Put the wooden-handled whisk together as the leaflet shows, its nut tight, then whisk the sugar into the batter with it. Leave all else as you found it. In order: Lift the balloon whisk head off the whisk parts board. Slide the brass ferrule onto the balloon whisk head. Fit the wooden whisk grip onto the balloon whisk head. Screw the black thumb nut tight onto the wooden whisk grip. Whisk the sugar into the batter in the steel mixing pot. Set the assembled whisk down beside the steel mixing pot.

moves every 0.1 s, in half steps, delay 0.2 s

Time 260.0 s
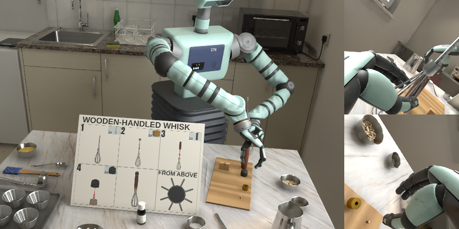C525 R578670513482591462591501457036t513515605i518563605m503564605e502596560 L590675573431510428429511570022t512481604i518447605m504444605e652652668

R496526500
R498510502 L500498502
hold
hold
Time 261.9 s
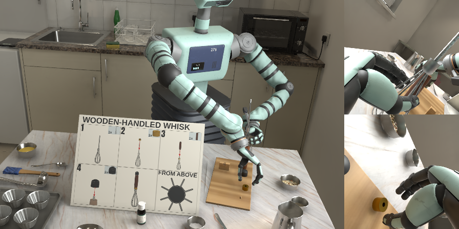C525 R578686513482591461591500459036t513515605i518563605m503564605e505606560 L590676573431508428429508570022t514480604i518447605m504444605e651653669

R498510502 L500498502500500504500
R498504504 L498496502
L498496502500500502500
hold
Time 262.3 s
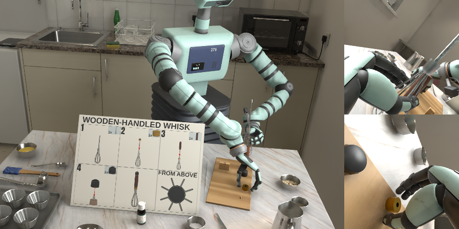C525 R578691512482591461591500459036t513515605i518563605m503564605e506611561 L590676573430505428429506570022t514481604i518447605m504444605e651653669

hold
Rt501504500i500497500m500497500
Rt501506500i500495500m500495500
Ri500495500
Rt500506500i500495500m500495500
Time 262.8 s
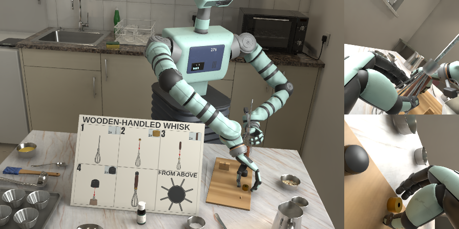C525 R578691513482591461591500459036t512515605i518563605m503563605e506611561 L590676573430505428429505570022t514481604i518447605m504444605e651654669

Rt500506500i500495500m500495500
Rt500505500i500499500m500495500
Rt500505500m500495500
Rt500506500m500495500
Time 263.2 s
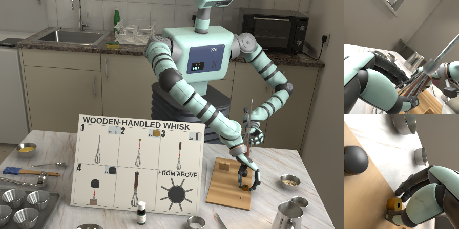C525 R578691513483591461591500459024t513522605i518559606m503557605e506611561 L590676573430505428429505570022t514481604i518447605m504444605e651654669

Rt500506500m500495500
Rt501504498i500496499m500499499
Rt501507497i500493498m500498498
Rt501511496i500490498m500497498
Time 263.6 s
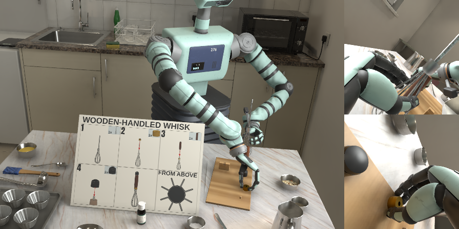C525 R578691513483591461591500459018t512526605i517559606m503553606e506611561 L590676573430505428429505570022t514481604i518447605m504444605e651654669

R498496502i500492498m500495498
R498482502
R498462502t500507498i500495499
R498436506t500505499i500497500m501497499
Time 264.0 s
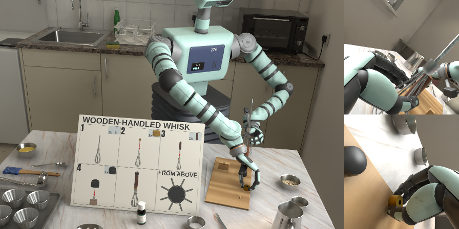C525 R578691513482591461591500459015t513528604i518556605m503554605e506611561 L590676573430505428429505570022t514481604i518447605m504444605e651654669

R500414512500502498500
R503410526500504498500t500507498i500496499
R507414542502506500500t500508497i500495498m500496498
R510408556502510502500t500510497
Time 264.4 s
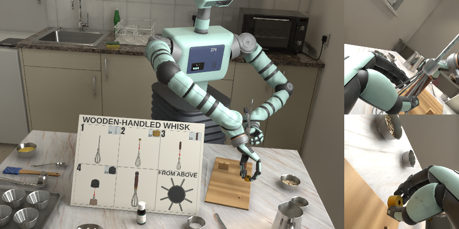C525 R578679514483591461591499459015t513527604i518556605m504553605e503601560 L590676573430505428429505570022t514481604i518447605m504444605e651654669

R512400568500512502500
R512396574500512500500
R512396576500512500500t500509497
R514396576502512500500
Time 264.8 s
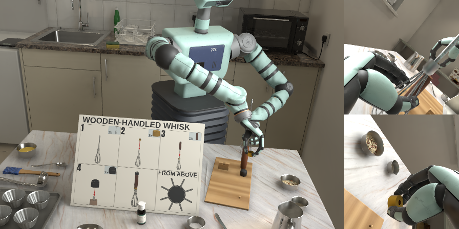C525 R580659525480591462588500453014t513527604i518556605m503553605e502585561 L590676573430505428429505570022t514481604i518447605m504444605e651654669

R514396576502514500500
R512402576500514502500
R514414580500514502500
R515438589502514500500
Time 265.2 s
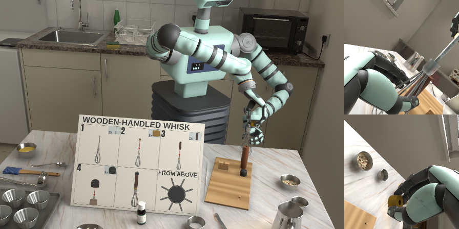C525 R583637541478591465583499445014t513528604i518556605m503553605e503569567 L590676573430505428429505570022t514481604i518447605m504444605e651654669

R515462593502514500500
R515482589500514502500
R514496580500514502500e551488528
R510502560500510500500
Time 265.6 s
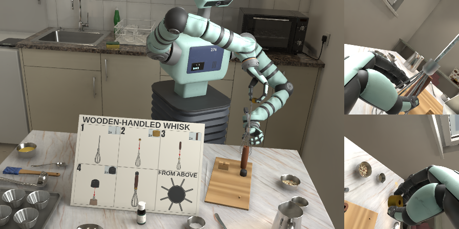C525 R586624560474591467577499437014t513528604i518556605m503553605e510557575 L590676573430505428429505570022t514481604i518447605m504444605e651654669

R505500536502506500500
R500498516t500507498i499496499
Rt500505499i499497500m500497499
hold
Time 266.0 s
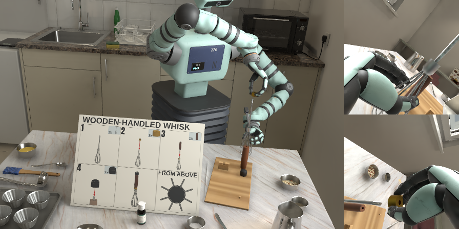C525 R589624573471591469572500431014t513528604i518556605m503553605e519555579 L590676573430505428429505570022t514481604i518447605m504444605e651654669

hold
R498498502500500496500
R496502502500500494500
R494508502500500490500
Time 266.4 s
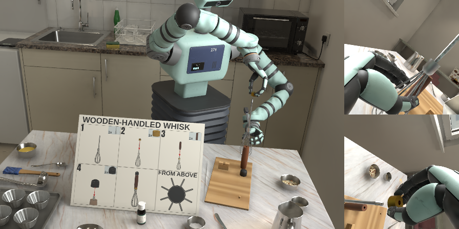C525 R588624574471591470572500431015t513527604i517556605m503553605e519555580 L590676573430505428429505570022t514481604i518447605m504444605e651654669

R492510502502500488500
R492508502502500488500
R494504502502500492500
R496500502
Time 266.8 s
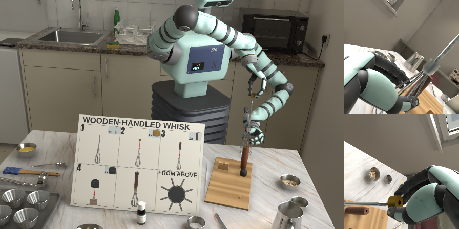C525 R588626574477593471572496431015t513527604i517556605m503553605e517556578 L590676573430505428429505570022t514481604i518447605m504444605e651654669

hold
hold
R498498502
R498500502
R496504500
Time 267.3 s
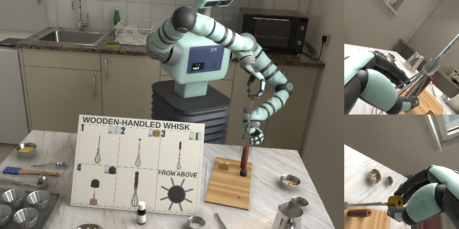C525 R588627574480594472572494430015t513527604i517556605m503553605e515557576 L590676573430505428429505570022t514481604i518447605m504444605e651654669

R496506500
R498508502
R498510502
R498510500t500507498
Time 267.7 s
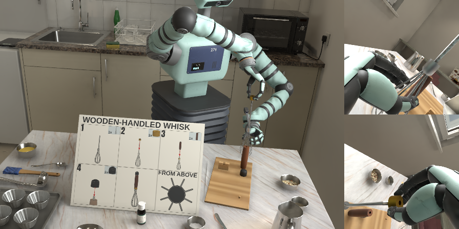C525 R588629574480594472572494430015t512527604i517556605m503553605e516558576 L590676573430505428429505570022t513480604i518447605m504444605e651654669

R498508500t500506498
R498504502
hold
R496498502
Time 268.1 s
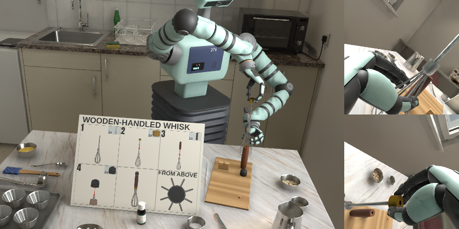C525 R588631574480594472572494430015t512527604i517556605m503553605e517559576 L590676573430505428429505570022t513480604i518447605m504444605e651654669

hold
hold
Lt502486497i499509497m499505499
hold
R498502502
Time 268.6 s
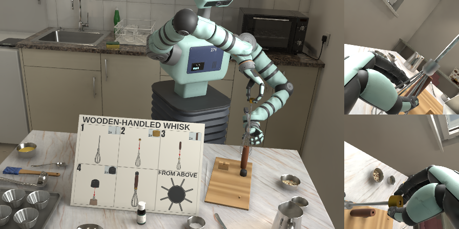C525 R588632574480594472572494430015t512527604i517556605m503553605e517559576 L590676573430505428429505570022t513480604i518447605m504444605e651654669

R498510502
R498520500
R498532500
R500540500
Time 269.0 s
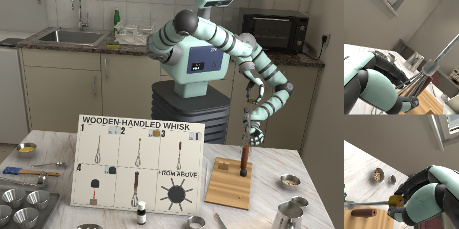C525 R588633574480594472572494430015t512527604i517556605m503553605e517560575 L590676573430505428429505570022t513481604i517447605m503444605e651654669

R500544500
R498546500
R498544502
R498544500
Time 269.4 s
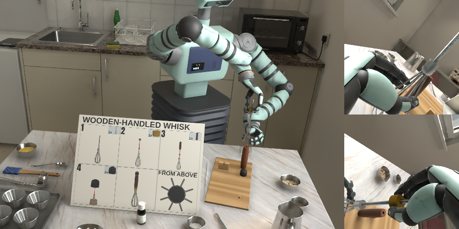C525 R588643573480594472572494430015t512527604i517556605m503553605e521565574 L590676573430505428429505570022t513481604i517447605m503444605e651654669

R498544500
R498540500
R498534502e508532490
R498524502
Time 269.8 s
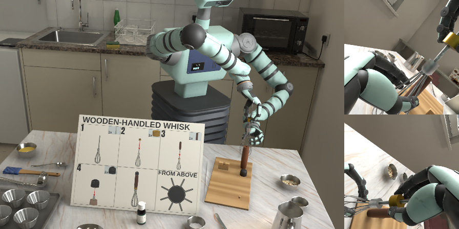C525 R588654573480594472572494430015t512527604i517556605m503553605e524571573 L590676573430505428429505570022t513481604i517447605m503444605e651654669

R498514500
hold
R498498502
hold
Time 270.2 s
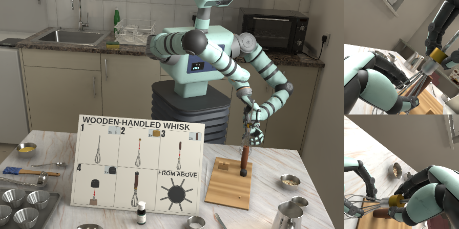C525 R588659573480594472572494430015t512527604i517556605m503553605e526576572 L590676573430505428429505570022t514481604i517447605m503444605e651653669

hold
Rt501504499i500497499m500498499
Rt500501500i500499500m500499500
Rt500499500i500501500m500501500
Rt500499500m500502500 Lt500486497
Rt500498500i500502500m500502500
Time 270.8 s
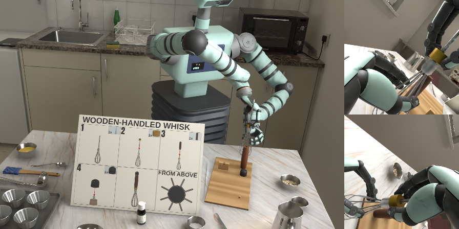C525 R588659573480594472572494430015t512527604i517556605m503553605e526576571 L590676573430505428429505570022t514481604i517447605m503444605e651653669

Rt500498500i500503500m500503500
Rt500494500i500506500m500506500
Rt500489500i500508500m500510500
Ri500506500
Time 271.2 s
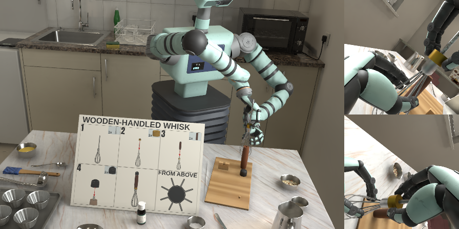C525 R588659573480594472572494430020t512525604i517558605m503555605e526576571 L590676573430505428429505570022t513481604i517447605m503444605e651653669

Ri500503500
hold
hold
R498496502
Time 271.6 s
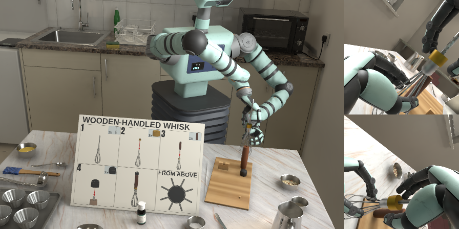C525 R588659573480594472572494430038t512515604i517566606m503564605e526576571 L590676573430505428429505570022t513481604i517447605m503444605e651653669

R500484506
R504468510t501499501
R509442518
R513418526t501499500m500501500
R517402531
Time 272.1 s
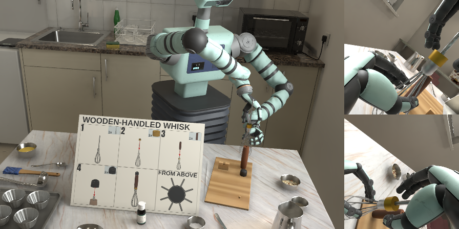C525 R589656574480594472572494431039t512514604i517566606m503565605e526574572 L590676573430505428429505570022t513481604i517447605m503444605e651653669

R519396531
R511406518502498498500e482458515
R502424498504496496500e466476497
R487450460512494492500
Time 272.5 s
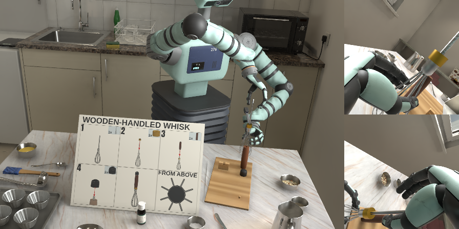C525 R593636580480594472572494430040t513513604i517566606m503566605e525561578 L590676573430505428429505570022t513481604i517447605m503444605e651653669

R470474425518490491500
R459490401522486487500
R453500389526484485500
R457516395524486485500 Li500508497m500506497
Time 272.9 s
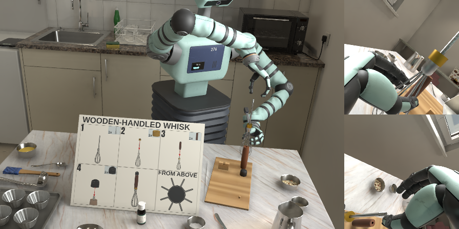C525 R591625573486597479575496434041t513513604i517566606m503566605e512560573 L590676573430505428429505570022t513481604i517447605m503444605e651653669

R463534411518488487500
R476560441512492492500
R489584470508496496500
R496596488502498498500
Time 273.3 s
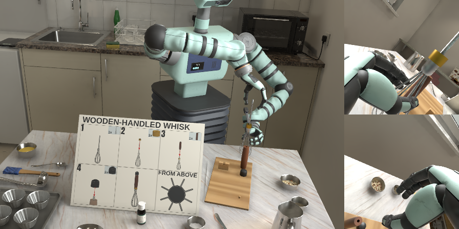C525 R583629550498600496582499442041t513513604i517566606m503566605e491573564 L590676572430505428429505570022t513481604i517447605m503444605e651653669

R498600498
R498594502
R498582504
R498560504
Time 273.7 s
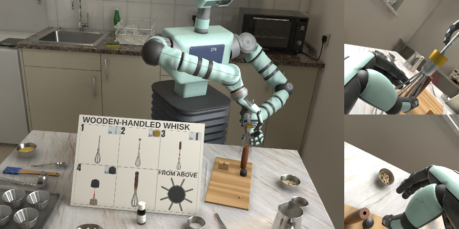C525 R581650546500600500583500444041t513513604i517566606m503566605e490586560 L590676573430505428429505570022t513481604i517447605m503444605e651653669

R500534502
R500514502
hold
hold
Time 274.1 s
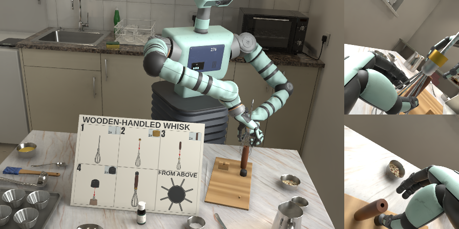C525 R581664546500600500583500444041t513513604i517566606m503566605e492595559 L590676573430505428429505570022t513481604i517447605m503444605e651653669

R502506510
R504516516502500498500
R504518512
R502518506500500500500
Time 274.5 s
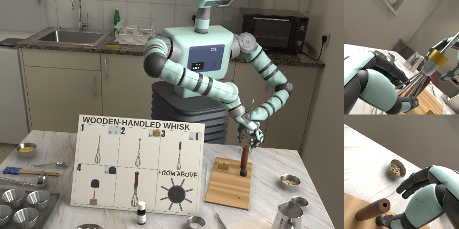C525 R582665546500600499583500444041t513513604i517566606m503566605e492596559 L590676573430505428429505570022t513481604i517447605m503444605e651653669

R500526504
R498532502
R498532502
R498528502
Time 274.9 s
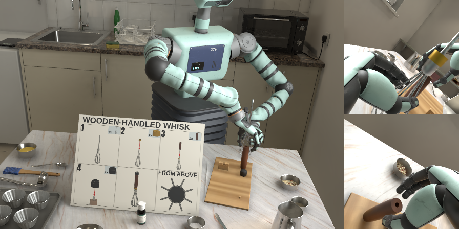C525 R583671548500600500583500444041t513513604i517566606m503566605e493599559 L590676573430505428429505570022t513481604i517447605m503444605e651653669

R498520502
R500510502
R500504502
hold
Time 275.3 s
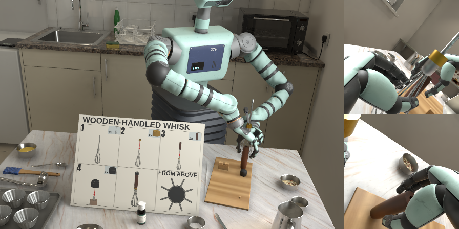C525 R582678548500600500583500444041t513513604i517566606m503566605e494604559 L590676573430505428429505570022t513481604i517447605m503444605e651653669

R498496502
hold
Rt500503500i500497500m500498500
Rt500505500i500495500m500496500
Ri500495500m500496500
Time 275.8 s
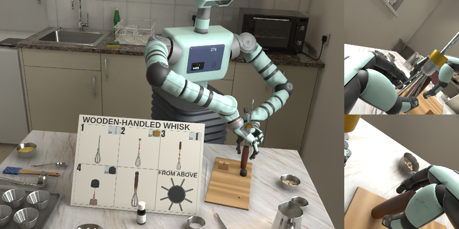C525 R582678548500600500583500444041t513513604i517566606m503566605e494604559 L590676573430505428429505570022t513481604i517447605m503444605e651653669

Rt500504500i500494500m500496500
Rt500504500i500494500m500496500
Ri500494500m500496500
Rt500504500i500494500m500496501
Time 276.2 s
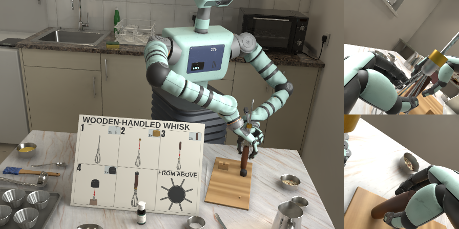C525 R582678548500600500583500444030t513518604i517559606m503561605e494604559 L590676573430505428429505570022t513481604i517447605m503444605e651653669

Rt500504500i500494500m500496501
Rt499504500i500494500m500495500
Rt500499500i500499500m500494500
Rm500494500
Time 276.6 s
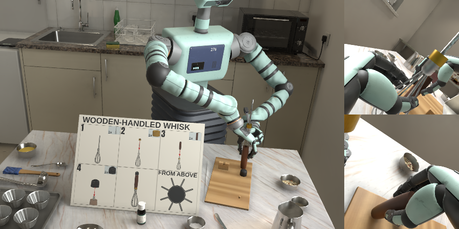C525 R582678548500600500583500444021t513521605i517553606m503556606e494604559 L590676573430505428429505570022t513481604i517447605m503444605e651653669

Rm500494500
Rt500506499i500494499m500500499
Rt500511498i500492498m500500499
R498496502t500508499i500494499m500501499
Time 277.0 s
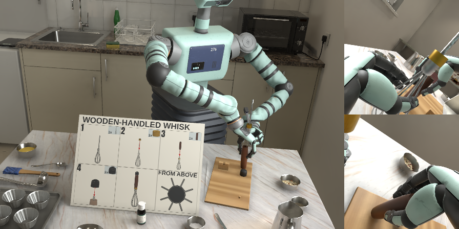C525 R583678548500600500583500444020t513519605i517552606m503551606e494604559 L590676573430505428429505570022t513481604i517447605m503444605e651653669

R498486502t500507498m501499499
R498472502t500508498i500494498m501498499
R500450502m500497499
R500428504m500497499
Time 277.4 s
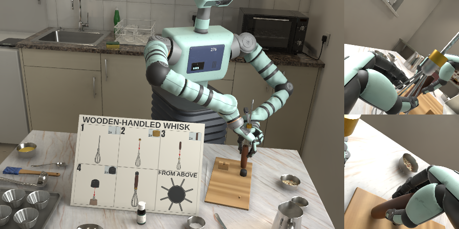C525 R582677548500600500583500444017t513522604i518551606m503553605e494604559 L590676573430505428429505570022t513481604i517447605m503444605e651653669

R500410504t501508498i499494498
R500398506t501509498
R500384508500502500500t501510498i499493498
R502374510t502511497i499492497m500496498
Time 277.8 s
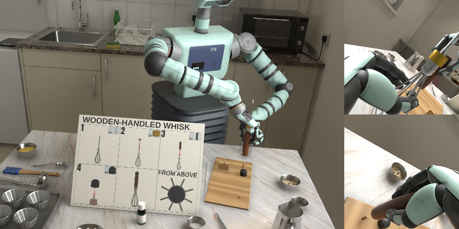C525 R583660548501600500583499444017t512522604i518550606m503553605e492594559 L590676573430505428429505570022t513481604i517447605m503444605e651653669

R502368512
R502366512502502502500
R504370514502504502500
R505380520500504500500
